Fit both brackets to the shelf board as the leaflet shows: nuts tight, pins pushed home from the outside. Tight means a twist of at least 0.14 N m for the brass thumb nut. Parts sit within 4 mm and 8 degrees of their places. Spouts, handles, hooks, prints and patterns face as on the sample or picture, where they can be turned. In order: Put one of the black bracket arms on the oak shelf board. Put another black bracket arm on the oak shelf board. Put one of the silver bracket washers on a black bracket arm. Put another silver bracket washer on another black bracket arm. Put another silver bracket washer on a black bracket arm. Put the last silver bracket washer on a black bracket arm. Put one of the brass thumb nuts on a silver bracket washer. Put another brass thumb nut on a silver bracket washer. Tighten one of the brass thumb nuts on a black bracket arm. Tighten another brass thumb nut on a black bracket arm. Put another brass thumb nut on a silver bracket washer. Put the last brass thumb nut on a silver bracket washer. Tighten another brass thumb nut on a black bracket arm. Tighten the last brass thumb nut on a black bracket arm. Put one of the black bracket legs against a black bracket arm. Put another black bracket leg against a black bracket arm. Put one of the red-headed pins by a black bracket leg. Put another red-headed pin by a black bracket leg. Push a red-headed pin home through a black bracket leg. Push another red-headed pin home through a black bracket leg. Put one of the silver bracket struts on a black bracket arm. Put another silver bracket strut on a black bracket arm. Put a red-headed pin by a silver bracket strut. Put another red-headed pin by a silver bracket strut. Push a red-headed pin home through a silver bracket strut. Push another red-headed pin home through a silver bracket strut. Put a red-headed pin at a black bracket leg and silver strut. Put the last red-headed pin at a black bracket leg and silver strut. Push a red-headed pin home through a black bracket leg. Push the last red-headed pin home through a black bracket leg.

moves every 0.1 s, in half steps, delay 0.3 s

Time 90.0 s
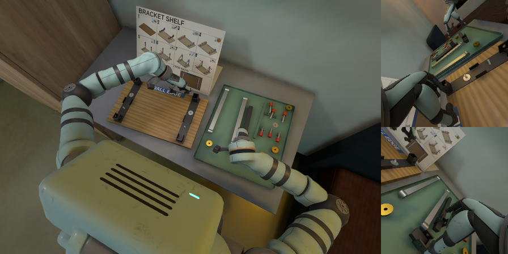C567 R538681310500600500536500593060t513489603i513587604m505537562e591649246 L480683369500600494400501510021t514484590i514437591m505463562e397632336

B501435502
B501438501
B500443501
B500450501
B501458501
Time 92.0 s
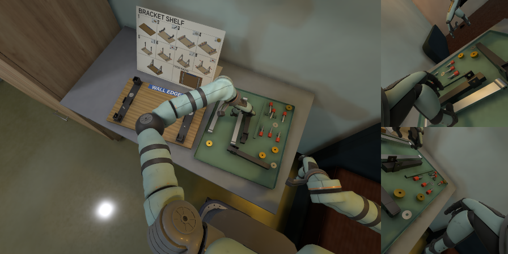C567 R589684285500600500542500591047t513497604i513577604m505537562e642652225 L545685340500600495400501510021t514484590i514437591m505463562e460634309

R468516511502514500500t499501500i500499500m500500499 L593514488
R476510509500510500500t500500499i501497499m501500500 L585512489504500499500
R483506505500506500500t500502498i500499498m500500501 L572510491504500499500
R488504502502504500500i500498499m500500501 L552506494504500499500
R492502499t500503499i500498500 L533502495
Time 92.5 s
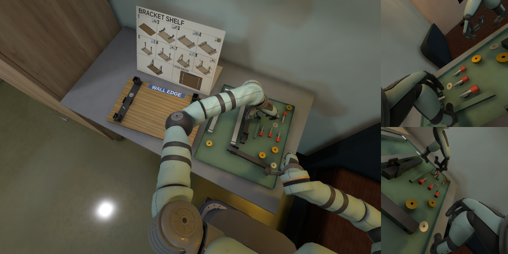C567 R578691290500600500556500583028t513511593i513567593m505537562e629658233 L571690338499600498401500511021t514484590i514437591m505463562e484639311

R496498497500502500500i500498499 L517500497
R498498498t500503500i500496499m500500498 L507498497
Rt500501500i500499500m500500499
Rt500501500i500497500 L500496498
Ri500501501m500500501
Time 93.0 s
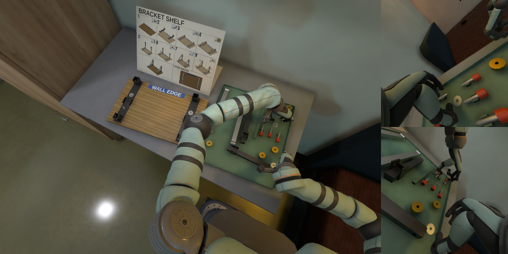C567 R576692291500600500559500581024t513514591i513564592m505537563e626659235 L584692337500600500401500511021t514484590i514437591m505463562e496640310

Rt501501500i500501500
hold
R498496498
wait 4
R500516498 L501516496
R500536498 L501536496502500500500
R500538498 L501540496
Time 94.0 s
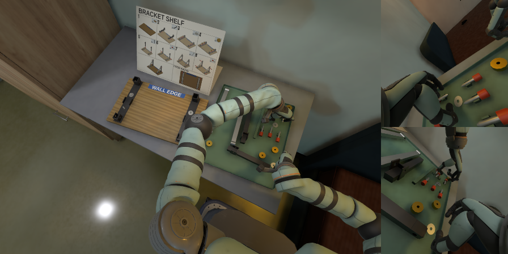C567 R575692291500600500559500581021t514516591i514563591m505537562e626659235 L584692338500600500401500511021t514484590i514437591m505463562e497640310

R500532498 L500534498
R501526496 L498526498
R501520496 L498520498
R498512498 L499512496
L500504498
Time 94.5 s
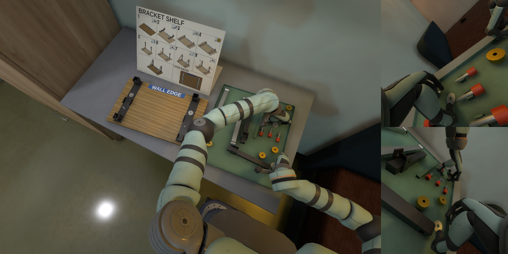C567 R576701291500600500559500581021t514516591i514563591m505537562e625662233 L585700337500600500401500511021t514484590i514437591m505463562e499644308

Li499499501
Rt500499500
Ri500500501
Rt500505500i500496501 Lt500495500i500504501
Rt500505500
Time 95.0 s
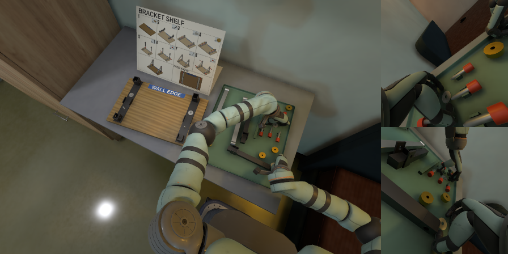C567 R575704291500600500559500581021t514516590i514563591m505537562e625663232 L585704337500600501401500511021t514484590i514438590m505463562e500646307

Ri500495500
R498502498i500495500 Lt501497500i501504501
Li501504501
Rt500501500i500496501 Li500504501
Rt501502500i501496501 Lt500498500i500504501
Rt501503501i500496501 Lt500497501i500504501
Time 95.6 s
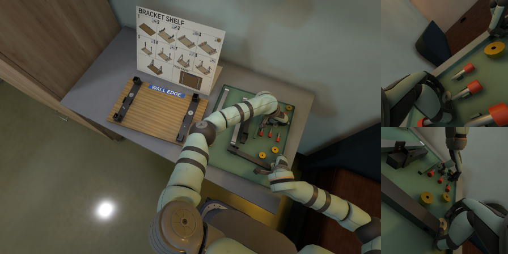C567 R576704291500600500559500581014t514521590i514557591m505537562e625663232 L585704337500600501401500511014t514479590i515443591m505463562e500646307

Rt501503501i500496501 Li500504501
Rt500499500i500500501 Lt500501500i500500501
Rt500502499i500498499m500500499 L496502497t500498499i500502499m500500499
Rt500503498i500497498m500500497 Lt500497498i500503498m500500497
hold
Rm500500497 Lm500500497
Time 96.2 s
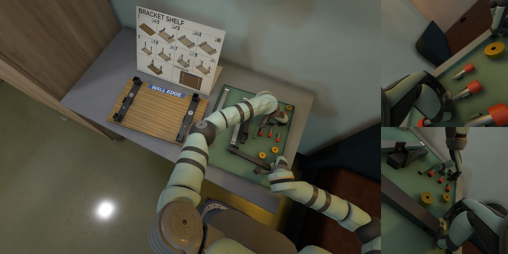C567 R575703291500600500559500581010t514522591i515554591m505537562e625663232 L585703337500600501401500511010t514477591i515447591m505463562e500646307

R500500498m500500497 Li501504499m500500497
hold
hold
R500492498m500500497 L498494498m500500497
R500482498e505490507 L498486498
